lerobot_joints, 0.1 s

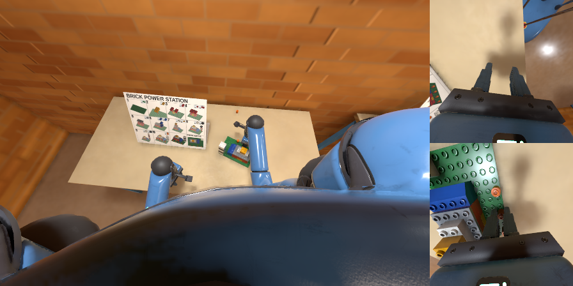R joints 10 -3 110 0 -107 121, 407 -271 764, 0 0 -100, 75 -66 0, 14. L joints -21 -21 133 0 -112 70, 279 140 807, 0 0 -100, -76 66 0, 40. Torso joints 631. Base. Camera 90 -13 1535, 42 -9 -90, -22 -98 0
{"right_j1.pos": 9.6, "right_j2.pos": -3.2, "right_j3.pos": 110.0, "right_j4.pos": 0.0, "right_j5.pos": -106.7, "right_j6.pos": 121.4, "right_grip.pos": 15, "left_j1.pos": -21.1, "left_j2.pos": -20.9, "left_j3.pos": 133.3, "left_j4.pos": -0.2, "left_j5.pos": -112.3, "left_j6.pos": 70.0, "left_grip.pos": 43, "t1.pos": 631.0, "forward.pos": 0.0, "left.pos": 0.0, "turn_left.pos": 0.0}

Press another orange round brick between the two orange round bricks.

{"right_j1.pos": 9.6, "right_j2.pos": -3.2, "right_j3.pos": 110.1, "right_j4.pos": 0.0, "right_j5.pos": -106.7, "right_j6.pos": 121.4, "right_grip.pos": 27, "left_j1.pos": -21.1, "left_j2.pos": -20.9, "left_j3.pos": 133.4, "left_j4.pos": -0.2, "left_j5.pos": -112.3, "left_j6.pos": 70.0, "left_grip.pos": 43, "t1.pos": 630.8, "forward.pos": 0.1, "left.pos": 0.1, "turn_left.pos": 0.0}
